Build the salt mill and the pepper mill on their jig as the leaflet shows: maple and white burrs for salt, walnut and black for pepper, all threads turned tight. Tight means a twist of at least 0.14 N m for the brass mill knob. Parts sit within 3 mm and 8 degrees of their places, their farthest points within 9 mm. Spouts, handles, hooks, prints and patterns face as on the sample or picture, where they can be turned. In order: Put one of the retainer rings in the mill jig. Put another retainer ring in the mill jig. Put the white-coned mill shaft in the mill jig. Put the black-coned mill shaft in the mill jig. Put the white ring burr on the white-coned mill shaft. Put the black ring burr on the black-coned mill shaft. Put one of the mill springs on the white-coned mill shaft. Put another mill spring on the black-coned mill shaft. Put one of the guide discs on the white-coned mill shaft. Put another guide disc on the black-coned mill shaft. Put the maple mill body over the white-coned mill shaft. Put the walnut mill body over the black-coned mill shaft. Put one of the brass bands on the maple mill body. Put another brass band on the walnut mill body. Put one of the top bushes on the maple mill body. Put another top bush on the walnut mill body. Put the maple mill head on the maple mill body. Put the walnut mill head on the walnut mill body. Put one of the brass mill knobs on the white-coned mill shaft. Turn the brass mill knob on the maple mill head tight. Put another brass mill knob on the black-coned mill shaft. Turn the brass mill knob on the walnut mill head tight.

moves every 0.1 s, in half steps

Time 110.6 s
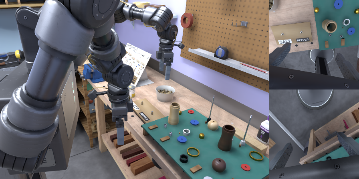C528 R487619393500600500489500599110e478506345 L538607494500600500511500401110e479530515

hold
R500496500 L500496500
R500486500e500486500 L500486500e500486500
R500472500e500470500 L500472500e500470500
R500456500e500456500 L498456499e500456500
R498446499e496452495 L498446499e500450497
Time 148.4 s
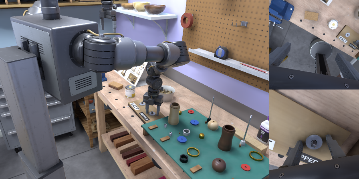C528 R528680512500600500592500460056e546572468 L457572594500600500572500430110e398495574

hold
hold
R501486498500504500500
R504466498503508500500
R516434495507516498500
R530414487509524494500
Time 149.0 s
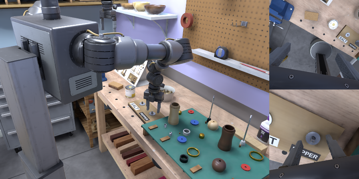C528 R529672512501600503589500454056e549568466 L458572594500600500572500430110e398495574

R552406477510528493500
R569414467510530493500
R587430457509528494500
R595444453508526493500
R601460448506524495500e534466418
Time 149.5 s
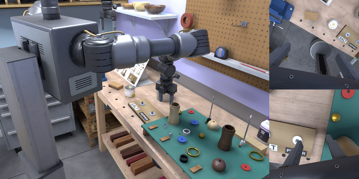C528 R548654503509599510576500435056e560555449 L458572594500600500572500430110e398495574

R605470446506522495500e529470417
R606476442506522495500
R603476439506522492500
R601476435506524492500
R597476430506524492500
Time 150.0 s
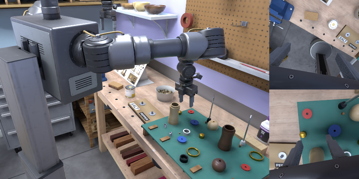C528 R573648488516598513562500421056e565550428 L458572594500600500572500430110e398495574

R593476425506524492500
R591476421506524489500
R585476416504524491500e502490420
R581476411504524491500e498486419
R576476407504524491500
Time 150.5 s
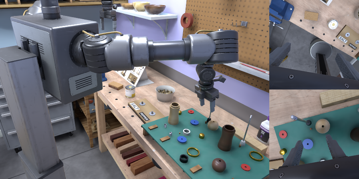C528 R594642468526596513545500410056e567548408 L458572594500600500572500430110e398495574

R573478405504522491500
R572478404503520492500
R568482401503520492500
R567490403502522491500
R564500408503524490500
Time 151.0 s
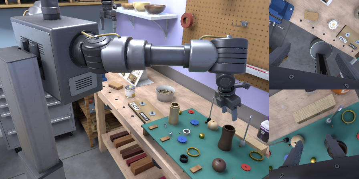C528 R611639445534593510528500404056e564548388 L458572594500600500572500430110e398496574

R552516424501524488500e490510463
R540526443501524488500
R524528468502520491500
R511524486501514496500
R502514497500506497500
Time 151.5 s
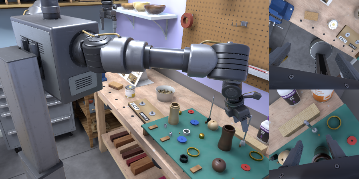C528 R618644434541591505512500401056e563551383 L458572594500600500572500430110e398495574

hold
hold
hold
R509506502500500500467
R518514503
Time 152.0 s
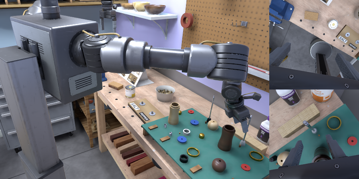C528 R619645434542591505512500401054e563552384 L457572594500600500572500430110e398495574

R526520505
R531522505
R532524504e504522521
R529522504
R523518502
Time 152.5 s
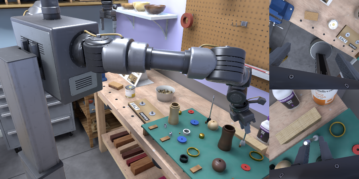C528 R626650435542591505512500401023e564556390 L458572594500600500572500430110e398495574

R518510503
R507506500
R503502500
hold
hold
R498500499501500498477
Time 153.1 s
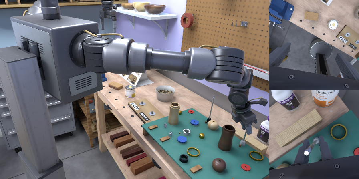C528 R628652436542591505512500401023e565557392 L458572594500600500572500430110e398495574

hold
R500500500500500500500
hold
hold
hold
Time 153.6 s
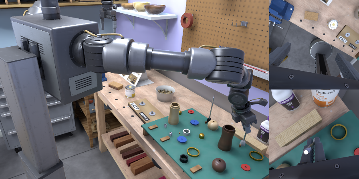C528 R628652436542591505512500401005e565557392 L458572594500600500572500430110e398495574

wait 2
R498484499
R497466500500498500500
R488444513500488500500
R471434529500476500500
R447438551500468500500
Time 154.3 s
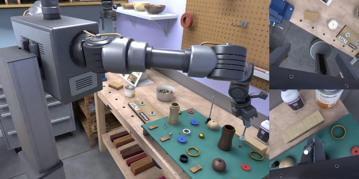C528 R626643438542591508519500402005e564553388 L458572594500600500572500430110e398495574

R426454570500468500500
R412474584500472500500
R410488588500476500500e507488528
R409498589500478500500e509488539
R407504588499478502500e510492550
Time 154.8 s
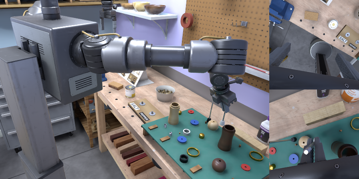C528 R606637457539590517541499409005e564549390 L458572594500600500572500430110e398495574

R407506585500478503500e511498556
R407506585502476501500e510500560
R408506586500476500500e507496565
R408506586500476500500e507498578
R407508588500476500500e504498582
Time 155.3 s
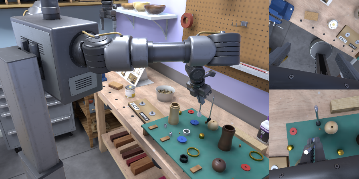C528 R584638478535590524558500419005e567548406 L458572594500600500572500430110e398495574

R406508587500474500500
R406506587500474500500
R406506587500474500500
R406506587502476501500
R407506585502476501500e483504597
